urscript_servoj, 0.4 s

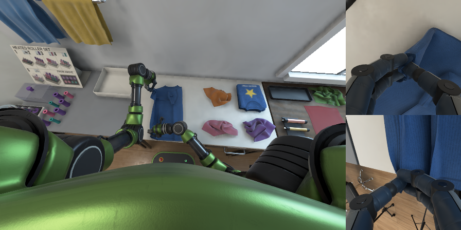R joints -44 -15 113 60 -53 115, 285 151 842, 0 52 -85, 1 -85 -52, 0, tips 0 -4 145, 12 0 145, -12 6 146. L joints 0 18 97 23 -85 139, 610 188 897, 0 7 -100, 72 -69 -5, 0, tips 0 7 145, 12 -3 147, -12 -4 147. Torso joints 617. Base. Head 3 66. Camera 92 3 1600, 41 2 -91, 5 -100 0
servoj([-0.7598, -0.2659, 1.9698, 1.0467, -0.9243, 2.0089]) # right
rq_move(255) # right
set_thumb([0.000, -0.004, 0.145]) # right
set_index([0.012, 0.000, 0.145]) # right
set_middle([-0.012, 0.006, 0.146]) # right
servoj([-0.0006, 0.3124, 1.6930, 0.4008, -1.4875, 2.4257]) # left
rq_move(255) # left
set_thumb([0.000, 0.007, 0.145]) # left
set_index([0.012, -0.003, 0.147]) # left
set_middle([-0.012, -0.004, 0.147]) # left
set_torso([0.617])
set_base([0.000, 0.000, 0.0000])
set_head([0.0489, 1.1506])

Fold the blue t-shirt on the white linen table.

servoj([-0.6770, -0.3236, 1.9737, 1.2082, -0.9467, 1.8471]) # right
set_thumb([0.000, 0.021, 0.130]) # right
set_index([0.012, -0.015, 0.136]) # right
set_middle([-0.012, -0.014, 0.136]) # right
servoj([-0.1830, 0.3401, 1.6510, 0.2349, -1.4534, 2.5241]) # left
rq_move(254) # left
set_thumb([0.000, -0.018, 0.130]) # left
set_index([0.012, 0.016, 0.136]) # left
set_middle([-0.012, 0.016, 0.136]) # left
set_base([0.000, 0.000, -0.0001])
